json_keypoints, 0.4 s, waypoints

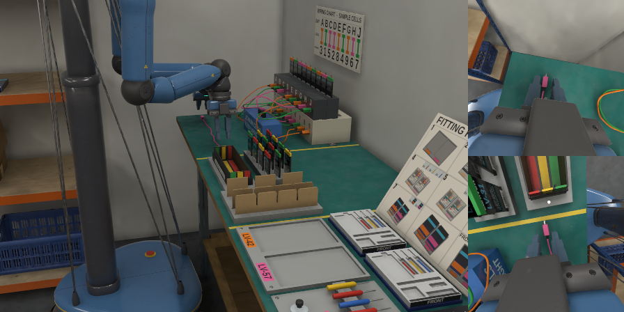R 329 -145 60, -1 -17 -98, -100 7 0, 24. L 356 264 61, 4 67 -74, 100 -7 0, 24. Base. Camera -135 -1775 622, 28 89 -35, 96 -30 -1
{"right": {"points": [329.9, -124.2, 178.1, 350.7, -146.5, 60.0, 307.0, -143.5, 59.9]}, "left": {"points": [351.0, 183.8, 150.3, 377.9, 262.6, 61.1, 334.4, 265.5, 61.2]}, "base": [0.0, 0.0, 0.000]}

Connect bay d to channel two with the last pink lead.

{"right": {"points": [330.6, -127.3, 128.7, 351.3, -149.7, 10.6, 307.6, -146.7, 10.5]}, "left": {"points": [353.0, 194.1, 104.7, 379.9, 272.8, 15.5, 336.4, 275.7, 15.6]}, "base": [-0.1, 0.0, 0.000]}
